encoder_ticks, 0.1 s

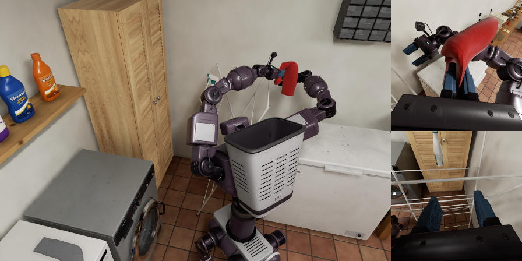R joints 84 132 -75 84 1 64 -90, 491 -647 456, 76 56 -33, 63 -74 23, 57. L joints 157 8 -76 61 153 -22 162, 345 -460 619, -14 -96 -25, -99 14 -1, 8. Torso joints 182. Camera -647 747 1299, 68 -41 -61, -52 -86 -1
3007,3552,1190,3007,2062,2778,1018,57,3835,2142,1180,2746,3790,1797,3889,8,182

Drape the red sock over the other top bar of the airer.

3007,3552,1189,3006,2062,2778,1018,57,3832,2142,1185,2745,3790,1795,3884,5,182
